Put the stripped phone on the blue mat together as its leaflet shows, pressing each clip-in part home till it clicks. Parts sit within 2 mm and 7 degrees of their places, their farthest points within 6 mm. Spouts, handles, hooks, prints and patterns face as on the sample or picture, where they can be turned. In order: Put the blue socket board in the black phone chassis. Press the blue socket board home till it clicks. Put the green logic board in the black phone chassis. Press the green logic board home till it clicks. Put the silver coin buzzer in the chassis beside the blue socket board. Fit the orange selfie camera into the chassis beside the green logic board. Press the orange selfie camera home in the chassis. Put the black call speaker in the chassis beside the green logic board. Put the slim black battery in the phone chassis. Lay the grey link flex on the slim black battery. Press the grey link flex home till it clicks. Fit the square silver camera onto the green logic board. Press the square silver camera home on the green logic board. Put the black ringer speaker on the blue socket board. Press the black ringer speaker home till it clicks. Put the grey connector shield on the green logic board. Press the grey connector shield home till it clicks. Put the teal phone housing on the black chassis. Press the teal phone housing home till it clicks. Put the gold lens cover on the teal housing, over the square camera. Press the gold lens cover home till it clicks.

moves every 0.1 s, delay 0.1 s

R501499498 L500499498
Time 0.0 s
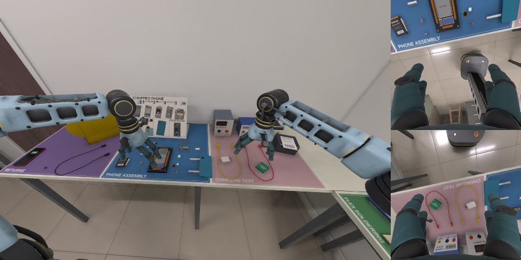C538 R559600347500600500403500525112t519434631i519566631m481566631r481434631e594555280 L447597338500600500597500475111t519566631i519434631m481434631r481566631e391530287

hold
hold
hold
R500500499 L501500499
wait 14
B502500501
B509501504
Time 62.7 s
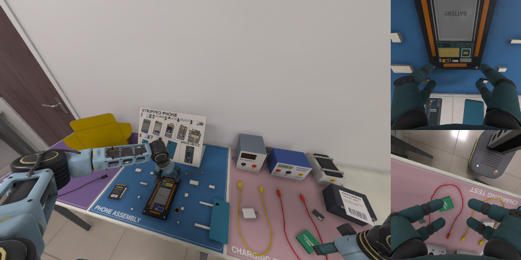C538 R597630271500600500400500493036t519474610i519526610m481526611r481474610e623556202 L465650354504598517403500524102t519561632i519442632m481442633r481558633e402573304

hold
hold
L499495499t500494500i500505500m500505500r500495500
L497490498t500488500i500512500m500512500r500488500
L489481496499499500500
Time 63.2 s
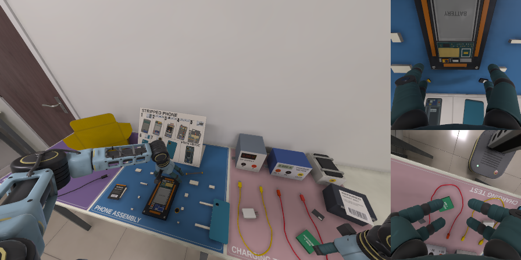C538 R597630271500600500400500493036t519474610i519526610m481526611r481474610e623556202 L465650354504598517403500524108t519562632i519437632m481438632r481562632e401573304

L477475493t500490499i500510499m500510499r500490499
L461477488497498500500t500489499i500510499m500510499r500490499
L446484484496498501500t500489500i500511500m500511500r500489500
L435492481494497501500t500488500i500512500m500512500r500488500
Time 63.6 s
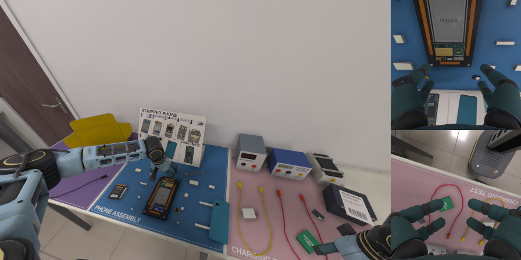C538 R597630271500600500400500493036t519474610i519526610m481526611r481474610e623556202 L457643352504599516403500522080t519547631i519451631m481451631r481549631e394569298

L429497480494497501500t500495500i500510500m500505500r500495500
L426499479494496501500t500495500i500505500m500505500r500495500
L425499478494496502500t500499500i500501500m500501500r500499500
L425499478494496502500t500495500i500506500m500508500r500493500
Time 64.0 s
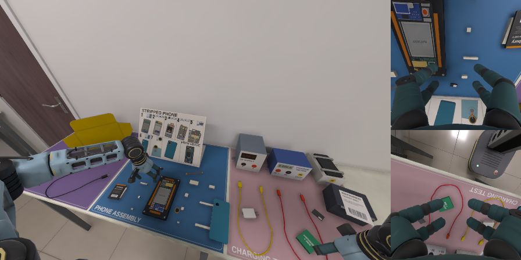C538 R597630271500600500400500493036t519474610i519526610m481526611r481474610e623556202 L436642346503599510402501519062t519539631i519461631m481459631r481540631e384564285

L426499478494497502500t500499500i500502500m500503500r500497500
L429500479494497501500t500495499i500508499m500508499r500492499
L435502481494497501500t500501500i500499500m500499500r500500499
L450508485t500501500i500499500m500499500r500501500
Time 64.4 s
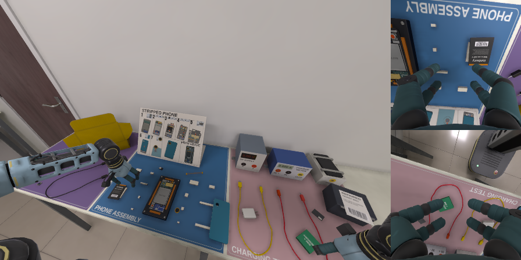C538 R597630272500600500400500493036t519474610i519526610m481526611r481474610e623556202 L414642340501600504401501516053t519535631i519466631m481465631r481535631e378560274

L465514490497498501500
L480516494
L490515496i500499500
hold
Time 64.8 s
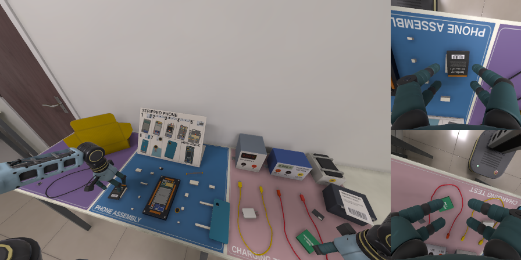C538 R597630272500600500400500493036t519474610i519526610m481526611r481474610e624556202 L403646337501600500401501514056t519537631i519464631m481463631r481537631e378559272

L499505498
hold
hold
hold
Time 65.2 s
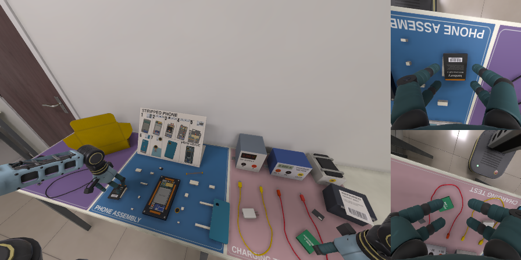C538 R597630272500600500400500493036t519474610i519526610m481526611r481474610e623556202 L402648336500600500401500514057t519537631i519463631m481463631r481537631e378559272

hold
hold
L501499499
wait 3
L501506500
L501513501
L501518501500501500500
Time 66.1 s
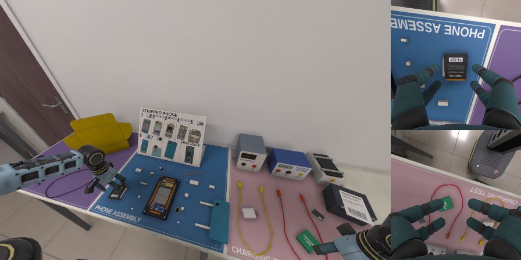C538 R597630272500600500400500493036t519474610i519526610m481526611r481474610e623556202 L403649336500600500401500514057t519537631i519463631m481463631r481537631e378560273

L501519501
L500517499
L500513499
L500508499
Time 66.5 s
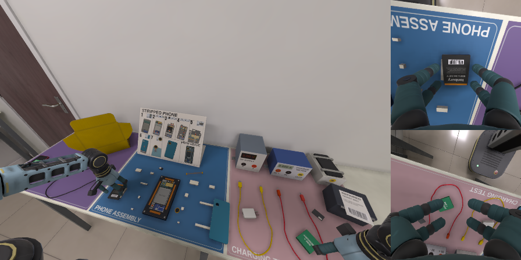C538 R597630272500600500400500493036t519474610i519526610m481526611r481474610e623556202 L403655337500600500401500514057t519537631i519463631m481463631r481537631e379561275

hold
hold
hold
hold
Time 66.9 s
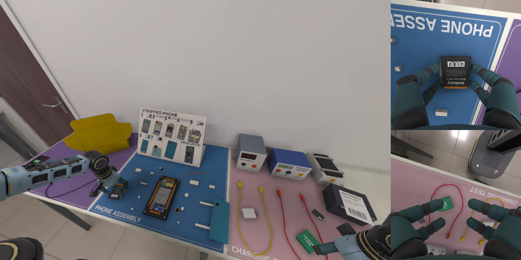C538 R597630272500600500400500493036t519474610i519526610m481526611r481474610e623556202 L403656337500600500401500514057t519537631i519463631m481463631r481537631e379562275

Lt500495500i500505500m500505500r500495500
hold
Lt500495500i500505500m500505500r500495500
Lt500495500i500505500m500505500r500495500
Lt500495500i500505500m500505500r500495500
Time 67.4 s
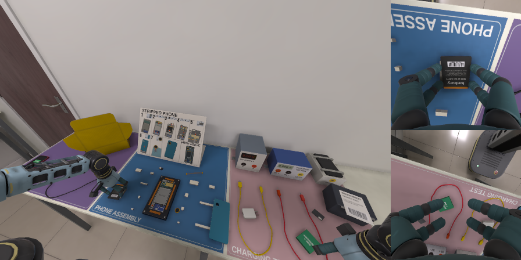C538 R597630272500600500400500493036t519474610i519526610m481526611r481474610e623556202 L403656337500600500401500514047t519532631i519468631m481468631r481532631e379562275

Lt500495500i500505500m500505500r500495500
Lt500495500i500505500m500505500r500495500
Lt500495500i500505500m500505500r500495500
Lt500495500i500505500m500505500r500495500
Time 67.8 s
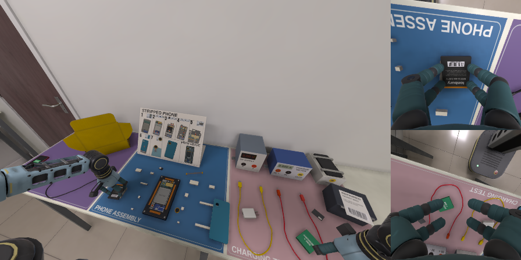C538 R597630272500600500400500493036t519474610i519526610m481526611r481474610e623556202 L403656337500600500401500514038t519526631i519472631m481473631r481528631e379562275

Lt500501500i500505500m500505500r500495500
Lt500499500i500501500m500501500r500499500
Lt500496498i500506498m500506498r500494498
Lt500493498i500509497m500509497r500490497
hold
L500498499
L501493499
L507482498
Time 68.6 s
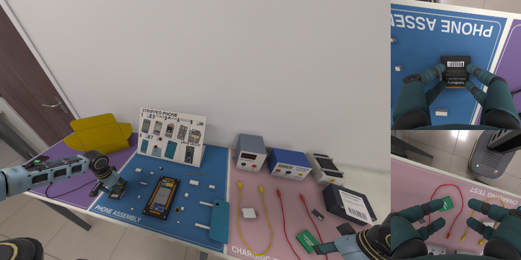C538 R597630272500600500400500493036t519474610i519526610m481526611r481474610e623556202 L403656337500600500401500514036t519526631i519473631m481474631r481526631e379562275

L517468497
L534462495500501500500
L553464494500502500500
L568473492500503500500
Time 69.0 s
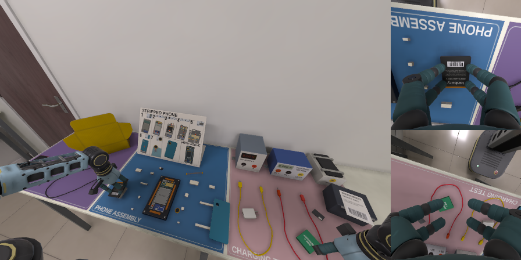C538 R597630272500600500400500493036t519474610i519526610m481526611r481474610e624556202 L409647336500600500401500515036t519526631i519473631m481474631r481526631e378560274

L577484492500504500500
L581492491500504500500e517513537
L583497490500504500500
L581500490500504500500
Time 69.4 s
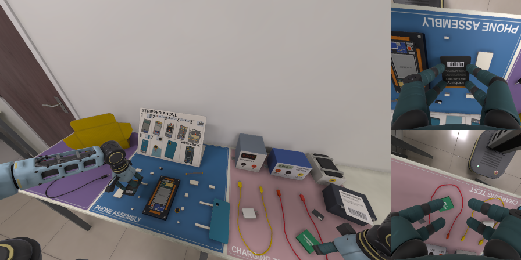C538 R597630272500600500400500493036t519474610i519526610m481526611r481474610e623556202 L432642334500600500402500518036t519526631i519473631m481474631r481526631e383563283

L576503490
L564510492500503499500
L547520493
L530524495
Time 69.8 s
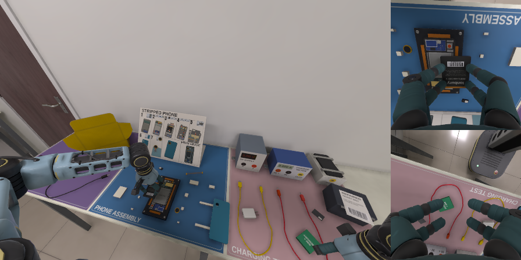C538 R597630272500600500400500493036t519474610i519526610m481526611r481474610e623556202 L454644331499600500402499522036t519526631i519473631m481474631r481526631e392569296

L515523497
L506516498
hold
hold
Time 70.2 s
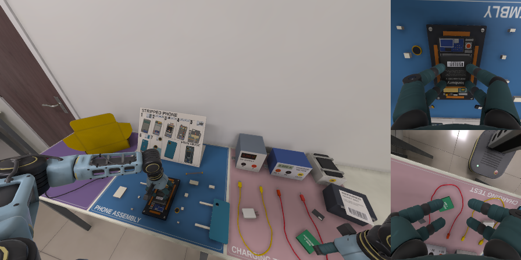C538 R597630271500600500400500493036t519474610i519526610m481526611r481474610e623556202 L460650331500600500403500522036t519526631i519473631m481474631r481526631e395572298

L500501499
hold
hold
L499502499500501500500
L498505499500502500500
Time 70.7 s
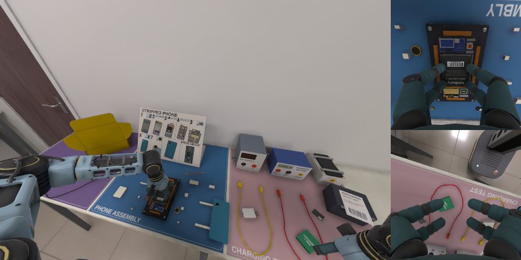C538 R597630272500600500400500493036t519474610i519526610m481526611r481474610e623556202 L460651331500600500403500522036t519526631i519473631m481474631r481526631e395572298

L498506499
L498506499
L499505500
hold
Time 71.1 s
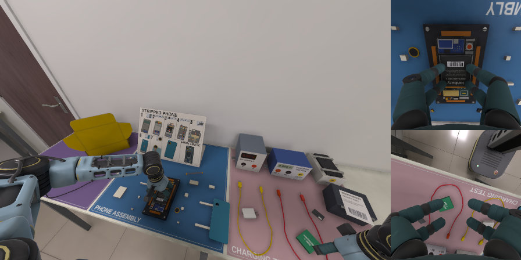C538 R597630272500600500400500493036t519474610i519526610m481526611r481474610e623556202 L459653331500600500403500524036t519526631i519473631m481474631r481526631e395573298

L500502500
L500501499
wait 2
L499500499t500495499i500508498m500508498r500492498
L499499499t500501500i500502500m500502500r500499500
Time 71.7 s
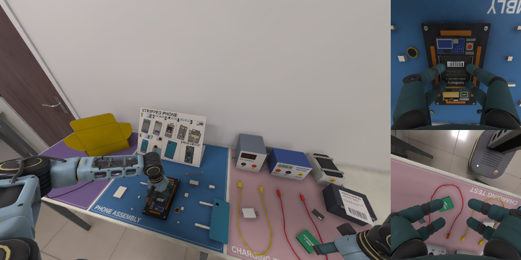C538 R597630272500600500400500493036t519474610i519526610m481526611r481474610e623556202 L459654331500600500403500524036t519526631i519473631m481474631r481526631e395573298

L499498499t500506500i500495500m500495500r500506500
L499497499t500508500i500492500m500492500r500508500
L499494499t500507500r500508500
L497489498
L488476493i500498500r500502500
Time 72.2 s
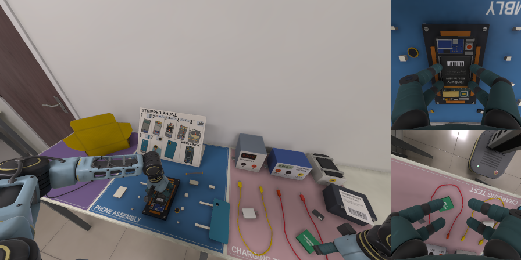C538 R597630272500600500400500493036t519474610i519526610m481526611r481474610e623556202 L459652331500600500403500524050t519533631i519467631m481467631r481533631e395572298

L477461486
L460450476
L445445467
L439452463
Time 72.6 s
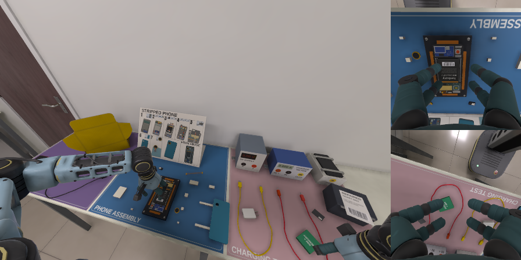C538 R597630271500600500400500493036t519474610i519526610m481526611r481474610e623556202 L450639325500600501403500524051t519534631i519466631m481466631r481534631e385565287

L440463463
L454477470
L469488480
L483495489
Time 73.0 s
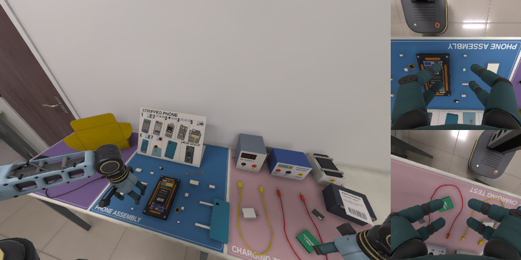C538 R597630272500600500400500493036t519474610i519526610m481526611r481474610e624556203 L434630316500600501403500524051t519534631i519466631m481466631r481534631e377557269

hold
hold
hold
hold
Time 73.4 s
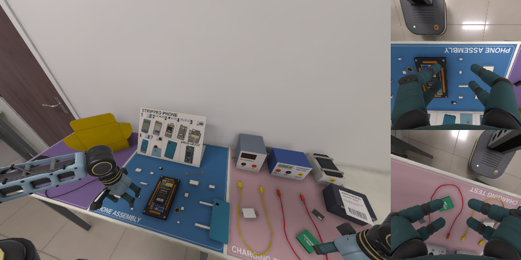C538 R597630272500600500400500493036t519474610i519526610m481526611r481474610e623556202 L432630315500600500403500524051t519534631i519466631m481466631r481534631e376556266

hold
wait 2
B502507503
B504518509
B507531516
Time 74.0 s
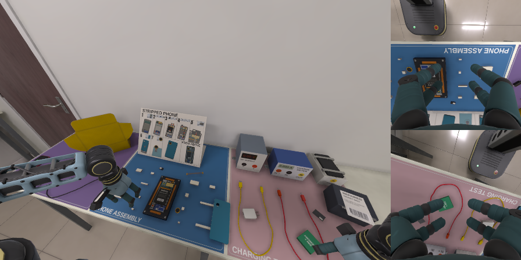C537 R596630272499600501400499493036t519474610i519526610m481526611r481474610e621556203 L431629315499600500403499524051t519534631i519466631m481466631r481534631e374556267

B510542522
B513552526
B514558529
B514562531
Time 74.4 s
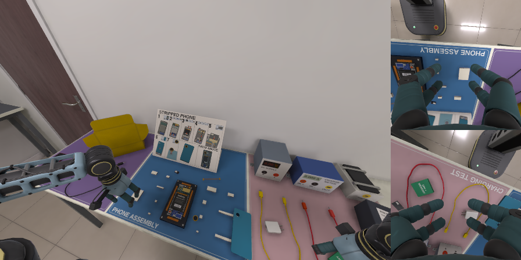C538 R596630272500600500400500492036t519474610i519526610m481526611r481474610e623556202 L432630315500600500403500524051t519534631i519466631m481466631r481534631e376556266

B514562532
B514560531
B513555528
B511547524
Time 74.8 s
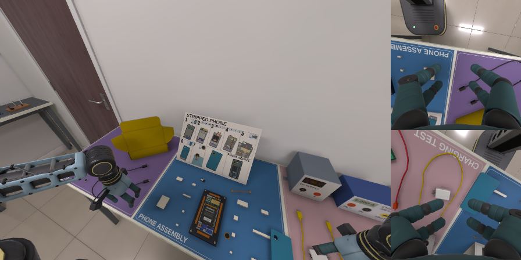C538 R597629271500600500400500493036t519474610i519526610m481526611r481474610e624556202 L432630315500600500403500524051t519534631i519466631m481466631r481534631e377556266

B509536519
B506524513
B503512506
L504498497
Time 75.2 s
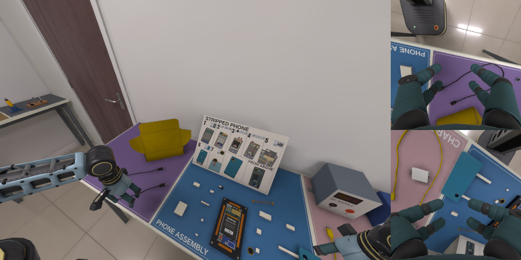C538 R598629271500600500400500493036t519474610i519526610m481526611r481474610e625556201 L433630314500600500403500524051t519534631i519466631m481466631r481534631e378556265

hold
hold
hold
hold
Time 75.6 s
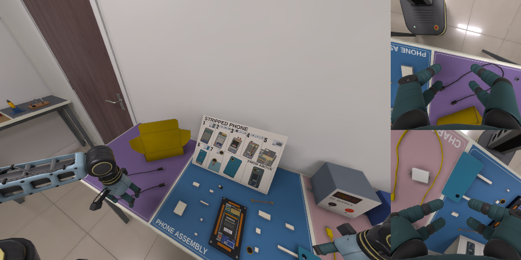C538 R597630272500600500400500493036t519474610i519526610m481526611r481474610e623556203 L432629315500600500403500524051t519534631i519466631m481466631r481534631e375556266

hold
hold
hold
R500500500500497500500t500503499i500498499m500498499r500502499
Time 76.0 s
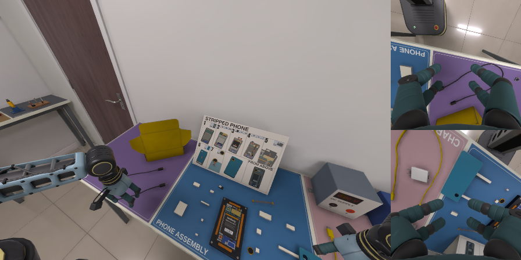C538 R597630272500600500400500493036t519474610i519526610m481526611r481474610e623556202 L432630315500600500403500524051t519534631i519466631m481466631r481534631e376556266

R498501502500492500500t500511499i500489499m500490499r500510499
R496502507501481500500r500510499
R494504512501469500500t500503499i500499498m500499498r500501498
R492506517501456500500t500504498i500496497m500496497r500505497
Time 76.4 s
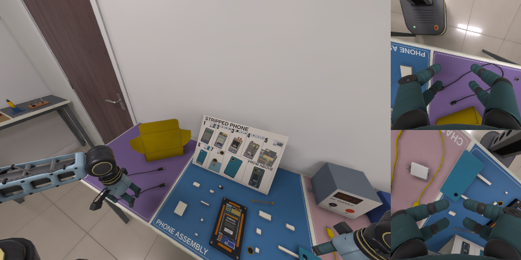C538 R596630274500600501403500477018t519484609i519518609m481518609r481482609e624557204 L432630315500600500403500524051t519534631i519466631m481466631r481534631e376556266

R490507521501448501500t500501500i500497499m500497499r500503499
R489508523502443501500t500504498i500493497m500493497r500507497
R489508524502442501500t500505497i500491496m500491496r500508496
R488508524502441501500t500499501i500501501m500501501r500499501
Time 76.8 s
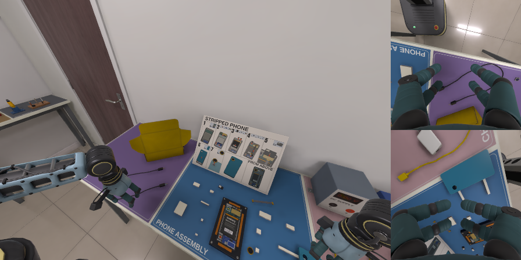C538 R593633280498600501430500428009t519487607i519512606m481513606r481487606e626560213 L432630315500600500403500524051t519534631i519466631m481466631r481534631e376556266

R488508524501440501500t500498502i500503503m500502503r500498503
R488508524501440501500
R489508524501440501500t500499501
R489508524501440502500r500499501e499508531
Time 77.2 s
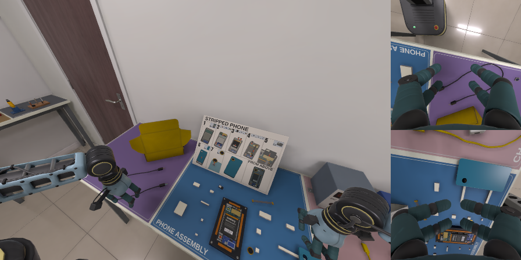C538 R589635288497600500486499401014t519485609i519515609m481515609r481485609e626564222 L432630315500600500403500524051t519534631i519466631m481466631r481534631e376556266

R489508524501440502500
R488507524501440502500
R488507524500440501500
R488507524500441501500
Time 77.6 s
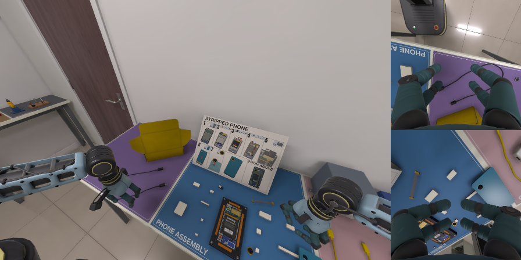C538 R586638296495600497548500412014t519485609i519515609m481515609r481485609e625566232 L432629315500600500403500524051t519534631i519466631m481466631r481534631e376556266

R489508524500441501500
R488508524500440501500
R488508524500440501500
R488508523500440501500
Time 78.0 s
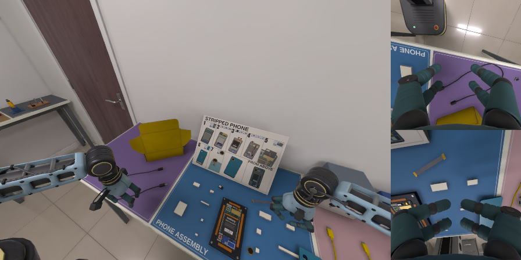C538 R582640303497600494591500458014t519485609i519515609m481515609r481485609e622569242 L432629315500600500403500524051t519534631i519466631m481466631r481534631e376556266

R489508524499440500500
R488508524499440500500e486502532
R488508524499440500500
R489507524500441500500
